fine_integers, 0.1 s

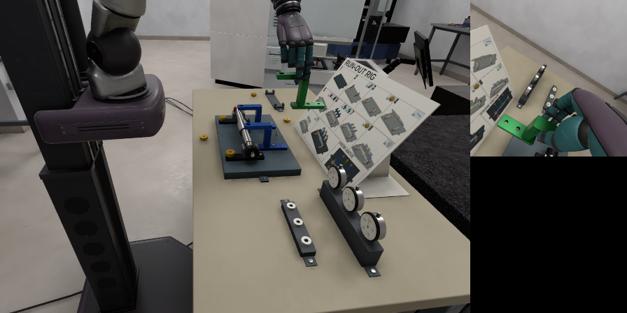R 502 -65 1144, 16 5 -99, -8 -99 -7, 16, tips 16 37 126, 22 68 128, 1 67 132, -10 40 66, -21 39 60. Base. Camera 186 -699 1331, 20 81 -55, 98 -22 4
50247,-6500,114369,-30692,1376,-2473,1591,1585,3664,12615,2183,6761,12769,109,6749,13195,-950,4031,6605,-2150,3934,5997,0,0,0

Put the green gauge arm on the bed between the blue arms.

48049,-96,112908,-30696,1242,-2453,147,1705,7054,11132,2075,4952,12256,286,5198,12701,-950,4031,6612,-2137,3934,6004,-6,7,0
